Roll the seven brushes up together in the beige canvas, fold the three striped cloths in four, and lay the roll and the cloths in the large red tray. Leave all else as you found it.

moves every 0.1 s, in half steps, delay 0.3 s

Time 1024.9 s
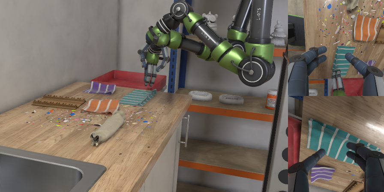C515 R507584627485599505516508402048t500467646i512532647m488532647e602545629 L509555573485599505404485522042t500530645i512471647m488471647e596547524

R481512489493530492500 L494464476500496496500
R481512489495528492500 L495466478498496496500
R485512491496526494500 L497468478498496498500
R485512493496524494500 L497472480500496498500
R488512495496522496500 L497474482500496498500
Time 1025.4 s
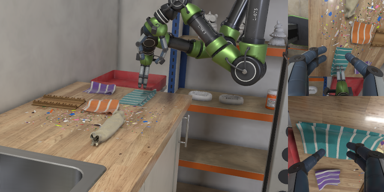C515 R502586624492600504492503400048t500467646i512532647m488532647e590541626 L508547568488599504403488519042t500530645i512471647m488471647e591547528

R490510495496520496500 L497476484
R492508495498518496500 L499478486498498498500
R494508494498516496500 L499482488
R496504496
hold
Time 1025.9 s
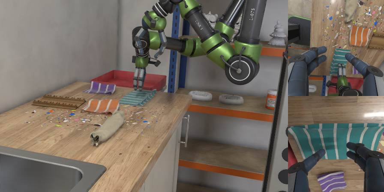C515 R499589623496600502477501403048t500467646i512532647m488532647e582538625 L506542564490599503402489517042t500530645i512471647m488471647e586547531

hold
hold
hold
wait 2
L502498502
hold
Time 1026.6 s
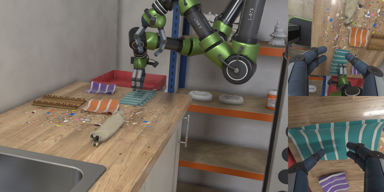C515 R498590622497600501470500405048t500467646i512532647m488532647e579536624 L506540563490599503402490516042t500530645i512471647m488471647e584547532

hold
R502506502
R502514502498500500500
R502524502
R502528500498500498500
R502530500498500498500
R500528502
R500524502
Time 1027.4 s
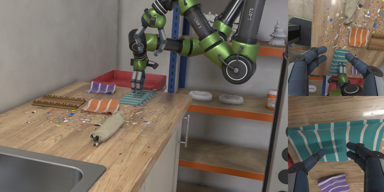C515 R498593622498600501470500405048t500467646i512532647m488532647e578536624 L506540563490599503402490516042t500530645i512471647m488471647e584547532

R502520502498500498500
R502514500
R502510500
hold
hold
